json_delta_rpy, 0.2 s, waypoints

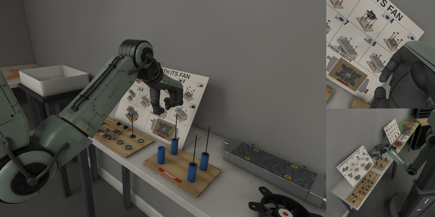R 358 427 154, 8 9 -99, 60 79 12, 3, tips 22 41 129, 24 73 131, 8 52 89, -13 48 80. Base. Camera 384 -228 445, -5 92 -39, 100 7 4

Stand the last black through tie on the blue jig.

{"arm": {"position": {"x": -39.9, "y": 21.7, "z": -13.1}, "rotation": {"roll": 0.1, "pitch": 0.2, "yaw": 0.1}, "thumb": {"thumb_x": 0.0, "thumb_y": -0.6, "thumb_z": 0.0}, "index": {"index_x": 0.1, "index_y": 0.3, "index_z": -0.2}, "middle": {"middle_x": -0.1, "middle_y": 0.1, "middle_z": 0.2}, "ring": {"ring_x": 0.0, "ring_y": 0.0, "ring_z": -0.4}}, "base": {"forward": -0.2, "left": 0.0, "turn_left": 0.0}}
